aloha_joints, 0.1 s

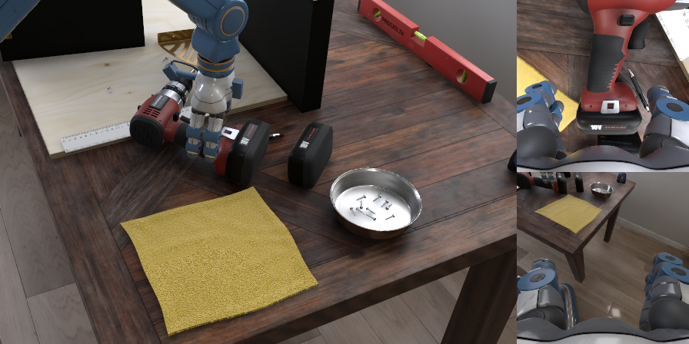R joints 2 21 -4 139 91 40 -77, 393 -34 947, 34 81 -49, 94 -33 10, 115, tips 0 -72 116, 15 70 117, -15 70 117. L joints 29 31 -35 91 7 46 -146, 304 591 847, -3 1 -100, -8 100 1, 111, tips 0 67 116, 15 -66 118, -15 -66 118. Torso joints 108. Camera 642 -267 1546, -21 72 -66, 95 32 4
[0.504, 0.546, -0.612, 1.588, 0.118, 0.799, -2.553, 0.96, 0.000, 0.067, 0.116, 0.015, -0.066, 0.118, -0.015, -0.066, 0.118, 0.040, 0.360, -0.064, 2.429, 1.586, 0.692, -1.346, 1.00, 0.000, -0.072, 0.116, 0.015, 0.070, 0.117, -0.015, 0.070, 0.117, 0.108]

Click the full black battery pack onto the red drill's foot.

[0.596, 0.485, -0.527, 1.614, 0.181, 0.761, -2.708, 1.00, 0.000, 0.071, 0.116, 0.015, -0.070, 0.117, -0.015, -0.070, 0.117, 0.040, 0.360, -0.064, 2.429, 1.586, 0.691, -1.346, 1.00, 0.000, -0.072, 0.116, 0.015, 0.070, 0.117, -0.015, 0.070, 0.117, 0.108]
